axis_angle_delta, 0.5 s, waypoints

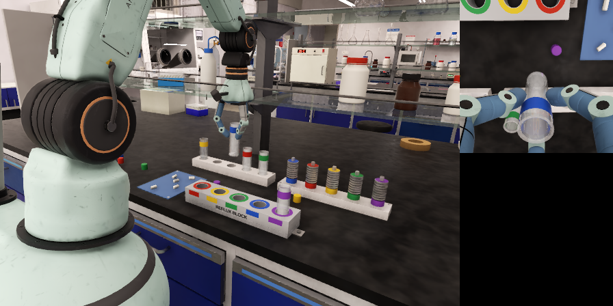R 424 19 988, 1 1 -100, 52 86 1, 23, tips 0 -20 145, 17 9 145, -16 10 144. Base. Camera -284 -436 1205, 79 53 -31, 56 -83 2

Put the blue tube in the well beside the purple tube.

position: -11.1 -14.7 -4.0; rotation: -0.65 0.75 -0.13 0.4; gripper: 0.9; thumb: 0.0 1.5 -0.7; index: -1.9 -1.1 -1.1; middle: 1.7 -1.0 -1.0
base: 0.0 0.0 0.0
